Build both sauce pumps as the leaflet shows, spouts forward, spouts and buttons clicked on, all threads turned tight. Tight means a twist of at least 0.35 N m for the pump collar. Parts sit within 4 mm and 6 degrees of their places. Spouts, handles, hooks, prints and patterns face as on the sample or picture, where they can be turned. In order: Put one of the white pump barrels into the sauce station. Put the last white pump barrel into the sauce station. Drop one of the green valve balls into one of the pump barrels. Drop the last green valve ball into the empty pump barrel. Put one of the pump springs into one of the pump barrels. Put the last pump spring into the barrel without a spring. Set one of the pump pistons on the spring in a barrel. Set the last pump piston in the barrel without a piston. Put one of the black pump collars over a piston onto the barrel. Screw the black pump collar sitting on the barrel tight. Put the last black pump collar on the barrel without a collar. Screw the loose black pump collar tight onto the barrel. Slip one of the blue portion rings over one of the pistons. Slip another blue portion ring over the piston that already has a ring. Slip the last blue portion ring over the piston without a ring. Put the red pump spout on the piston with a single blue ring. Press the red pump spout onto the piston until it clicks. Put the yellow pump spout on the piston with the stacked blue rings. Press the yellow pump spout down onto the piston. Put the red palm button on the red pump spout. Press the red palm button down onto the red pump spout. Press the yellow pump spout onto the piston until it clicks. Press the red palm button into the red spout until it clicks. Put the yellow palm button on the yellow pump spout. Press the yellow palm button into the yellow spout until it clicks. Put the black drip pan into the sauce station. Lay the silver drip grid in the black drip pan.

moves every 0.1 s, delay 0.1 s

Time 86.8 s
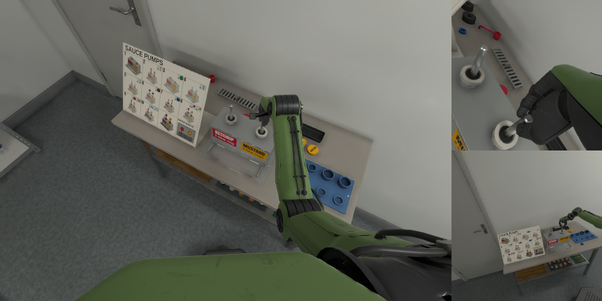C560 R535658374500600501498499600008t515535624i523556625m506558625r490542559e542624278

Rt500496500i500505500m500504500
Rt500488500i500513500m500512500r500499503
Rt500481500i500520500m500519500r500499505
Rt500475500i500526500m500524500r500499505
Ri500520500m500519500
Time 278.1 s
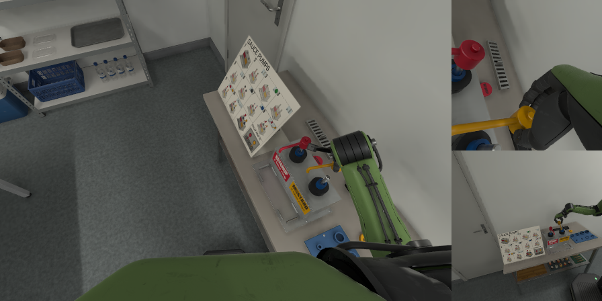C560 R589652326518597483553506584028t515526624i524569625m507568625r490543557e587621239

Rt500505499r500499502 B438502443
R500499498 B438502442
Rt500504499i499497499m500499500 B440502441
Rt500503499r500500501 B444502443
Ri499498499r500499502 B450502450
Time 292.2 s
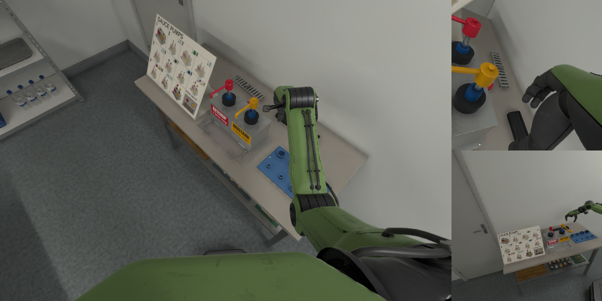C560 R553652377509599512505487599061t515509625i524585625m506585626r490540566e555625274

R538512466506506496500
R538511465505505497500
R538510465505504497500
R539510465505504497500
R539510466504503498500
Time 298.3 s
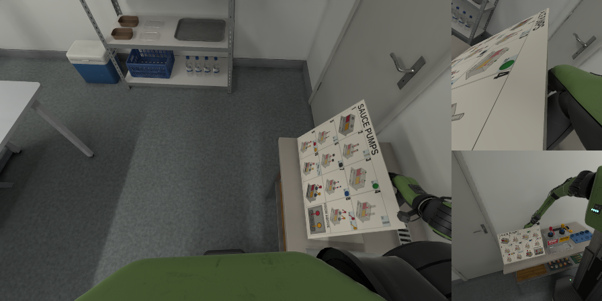C560 R631673304500600507515493599061t515509625i524585625m506585626r490540566e623572228

R507519453492501505500
R511519453494502504500
R514520453497502503500
R514521454499503501500
R513522454500503500500
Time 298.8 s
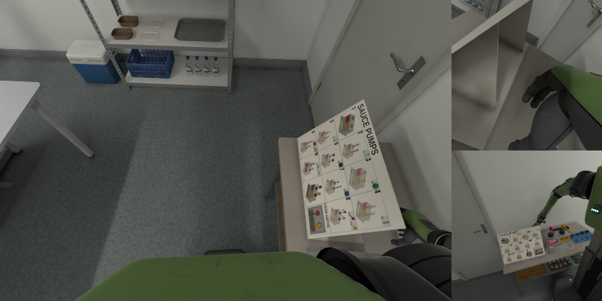C560 R636684277492600496517505598061t515509625i524585625m506585626r490540566e620576218

R511522453500502500500
R509521453500502499500
R507521454499503498500
R505523460499506498500
R503524467500509499500
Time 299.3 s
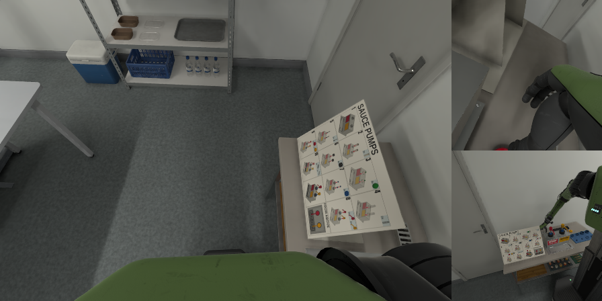C560 R641695254493600497522505597061t515509625i524585625m506585626r490540566e613584209

R500519481500510499500
R499512493499508500500
R499506499
hold
hold
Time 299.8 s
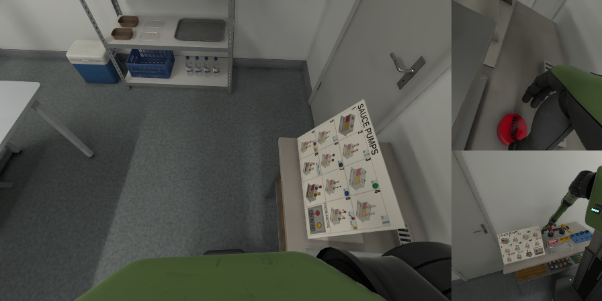C560 R642704245494600497535505594061t515509625i524585625m506585626r490540566e606593205

R500500500500500500500
R500500500500501500500
R500504500500503500500
R500509500500506500500
R500513500500509500500
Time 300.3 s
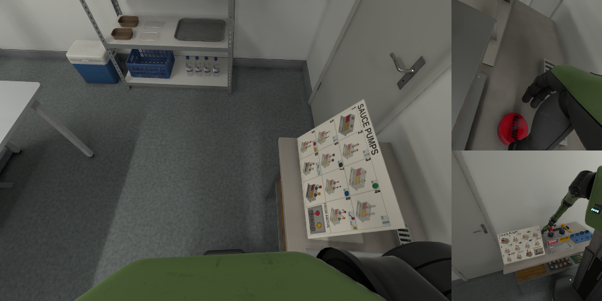C560 R642706245494600497540505592061t515509625i524585625m506585626r490540566e604595206

R500515500500511500500
R500514499499510500500
R500511500499507499500
R500509501500506500500
R500508500500505500500
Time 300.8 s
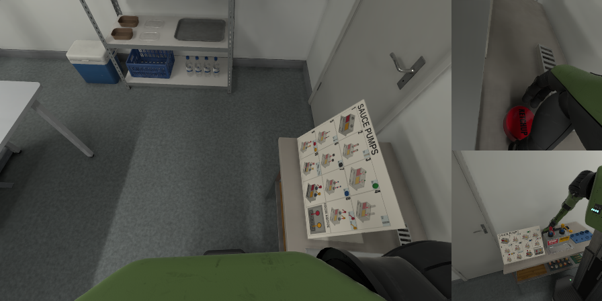C560 R642713245494600498554505584061t515509625i524585625m506585626r490540566e600602208

hold
hold
hold
R500502499501498500500t500504500i500499500m500499500
R500502499502497500500t500511499i500495500m500496500r500500498
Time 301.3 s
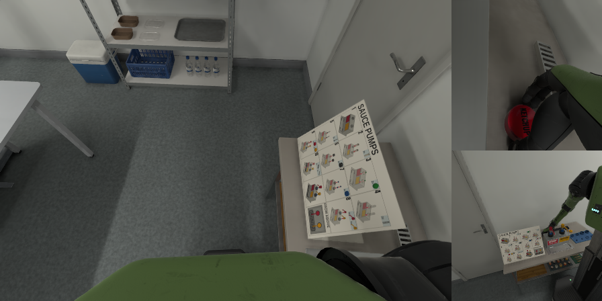C560 R642714245494600499555504584060t515510625i524585625m506584625r490540566e599604209

R499502499501498500500t501518498i499491500m500493500r500500497
R498501499t501519497i499490499m500491499r500500497
Rt500493500i500501500m500500501r500500502
Rt499490501i500502500
Rt499489501m500502502
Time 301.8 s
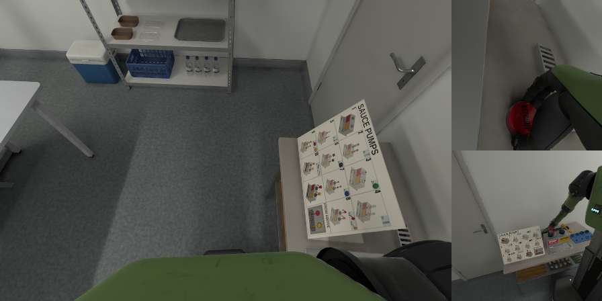C560 R643714245495600501553502585051t515514624i524580625m506580624r490540566e599605210

Rt500495500i500503500m500502502
Rt500501500i501500500m500500501
Rt501512499i500495500m500497500r500500499
Rt502527496i499487499m500490499r500500497
Rt503540489i498480497m499482496
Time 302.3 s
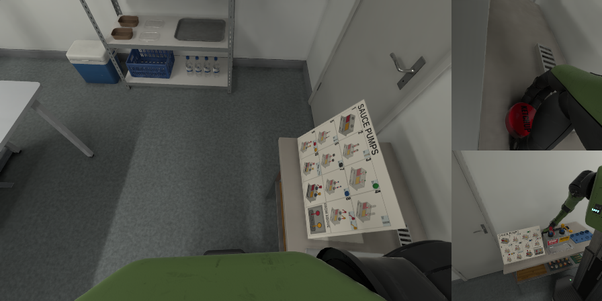C560 R643714246495600501553502585049t515516624i524580625m506580624r490540566e599605210

Rt503533490i498480496m499482496r500500497
Rt502524493i499484497m500485497r500500497
R497498497499499500500t501515497i499488499m500490499r500500497
R498493497499495500500t500507499i499493500m501494500r500500497
R501485502500492500500t500505500i499495500m500496500r500500497
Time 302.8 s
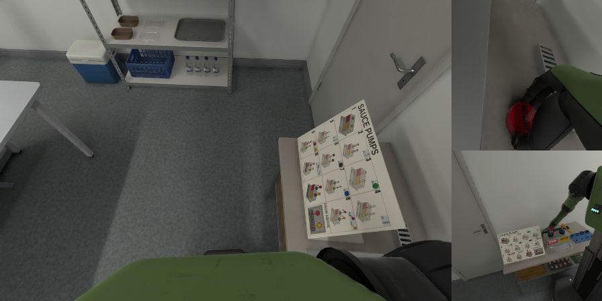C560 R642714245495600500552503585044t515519624i524578625m506578625r490541561e599604210

R506475513501491501500t500504500i499497500m500497500
R509468525502491501500t500504500i499498500m500499500r500501498
R511467535503493502500t500503500r500501500
R510468541503495502500t500502500i500499500r500501502
R507470544503496502500m500499500r500500503
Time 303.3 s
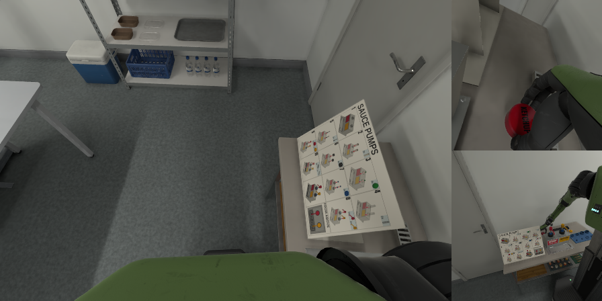C560 R647697260493600503538500592047t515516625i524578626m506578625r490542559e610590211

R504471546503497502500r500499503
R501472546502498501500t500502500r500499503
R498473546502498500500
R496474547502498499500t500501500r500500502
R494474548503499498500
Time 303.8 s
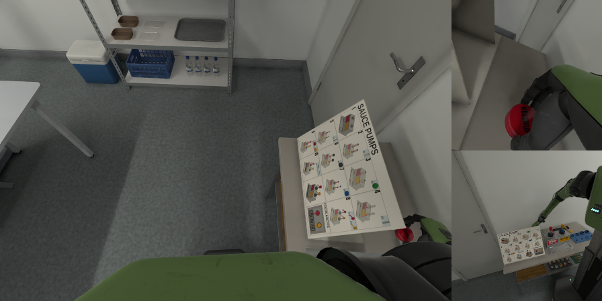C560 R647682285491599506534497594047t515516625i524578626m506578625r490541563e619579221

R492475548503499497500m500500499r500500501
R489477547503499494500r500500501
R486478546504499492500
R483479545506500491500t501502499
R480482542507501490500t501503499
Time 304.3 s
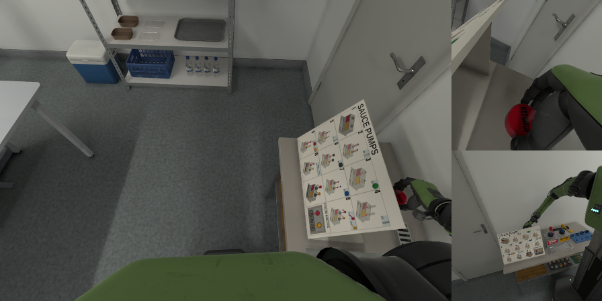C560 R641670311503599513532487594047t515516625i524578626m506578625r490541564e623574230

R480486536506502491500t501504499m500499500r500500499
R483491526504502493500t501506499i500498499m500498500
R488495517503501496500t500507499i499497499m500497500r500500497
R495498509
R499500503t500505500r500500497
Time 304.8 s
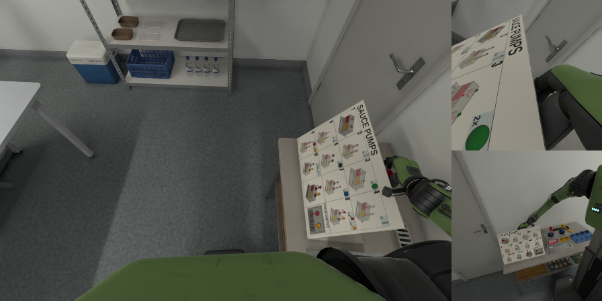C560 R634666323514597520532476592046t515517624i524578625m506578625r490541562e619584230

R500501500500500500500r500501498
Ri500497500
Rt500504500m500498500 B499500498
Ri500498500 B494500492
Rt500503500m500499500r500500501 B487500482
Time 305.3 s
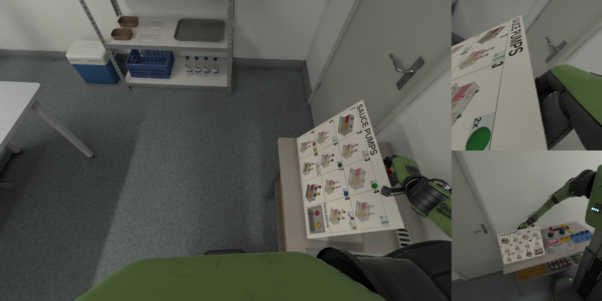C560 R634666323514597520532476592046t515517625i524578625m506578625r490542560e618585230

Rt500502500 B479501471
R501498496i500499500r500499502 B472501461
Rt500502500r500499502 B465501453
R500499498500500500500r500499502 B459502445
Rr500500502 B454503436
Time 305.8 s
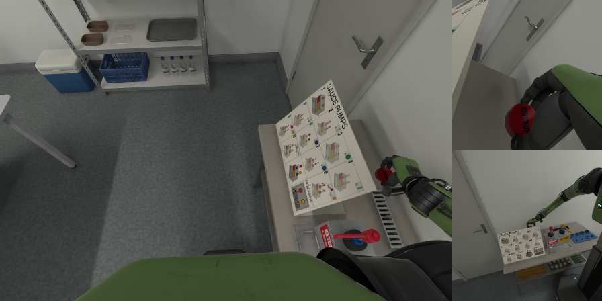C560 R634666323514597520532477592047t515516625i524578625m506578625r490541562e618584234

R500499498 B451503431
R500499498 B447503428
B445504424
B444504421
R499499499 B445504422
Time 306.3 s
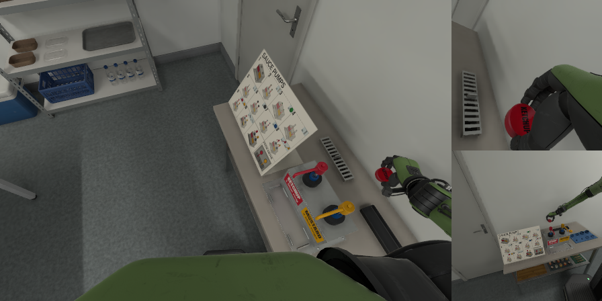C560 R634666323514597520532477592047t515516625i524578625m506578625r490541564e618584236

B446504425
B448504427
B451504432
B455503438
B460503446
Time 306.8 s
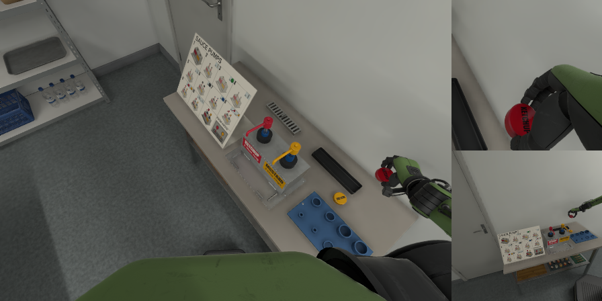C560 R634666323514597520532476592047t515516625i524578625m506578625r490541564e618584230

R498499502 B466502454
R498500503 B473502464
R498500503 B481501474
B488501484
R498500503 B495501493
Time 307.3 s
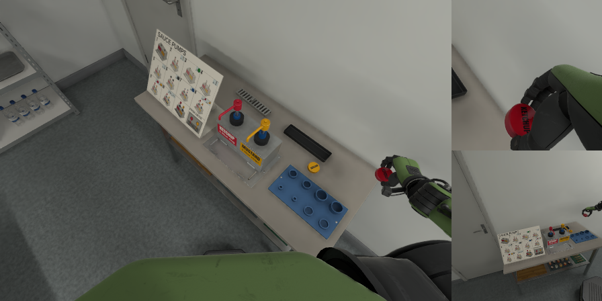C560 R634666324514597520532476592047t515516625i524578625m506578625r490541564e618585231

hold
hold
hold
R500500499
hold
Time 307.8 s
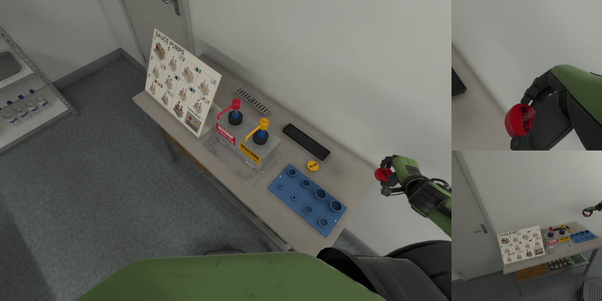C560 R634666323514597520532476592047t515516625i524578625m506578625r490541564e619585229

hold
R500500501
hold
hold
R491499505501500499500
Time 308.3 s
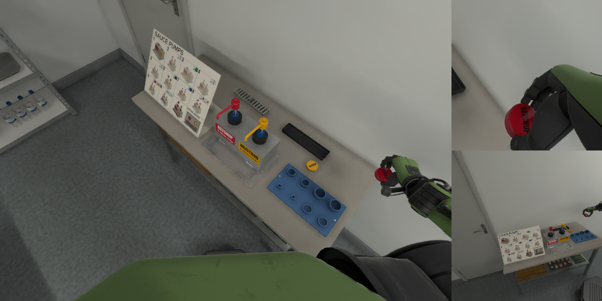C560 R634666323514597520532476592047t515516625i524578625m506578625r490541564e618585229

R480499511501500498500
R469499517502500497500
R461498523502500497500
R456497527501500497500
R455496528501499498500
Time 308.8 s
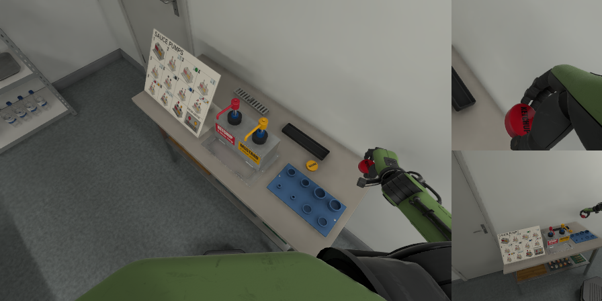C560 R620665332518596522531473591047t515516625i524578625m506578625r490541564e611597230

R455495529500498499500
R455494529499498499500
R455493529498497500500
R455492529497496500500
R455491529497495501500
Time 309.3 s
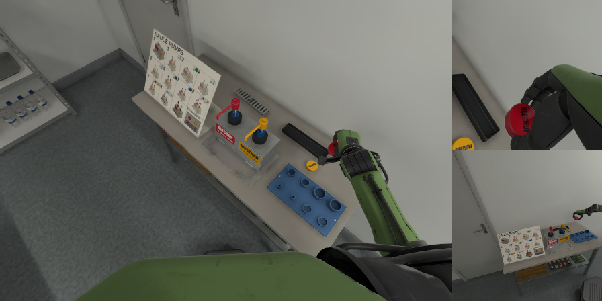C560 R593662350519596521526475593047t515516625i524578625m506578625r490541564e587621243

R456489529497494501500
R457488529497493501500
R457487530496493502500
R458487530496493502500
R458487530496492502500
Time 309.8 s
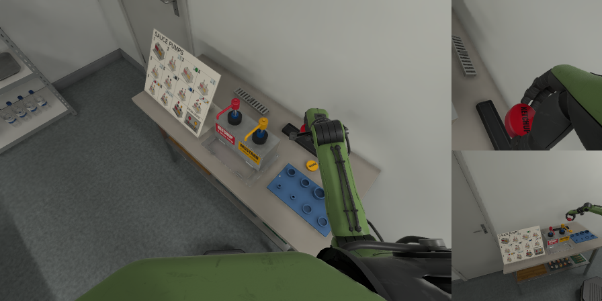C560 R569655366514598516515482597047t515516625i524578625m506578625r490541564e566627262

R457488530496491502500
R457488530496491503500
R456488530495492504500
R456488529495492504500
R455488527495491504500
